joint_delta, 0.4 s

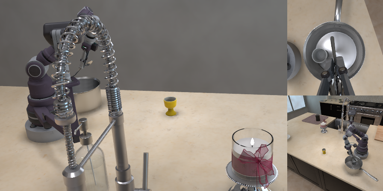R joints 29 52 92 89 74 60 31, 204 127 182, -27 33 -90, 73 68 3, 4. Camera -255 -1300 671, 41 82 -40, 87 -48 -9

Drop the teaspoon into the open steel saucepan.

R549577545596412450652496
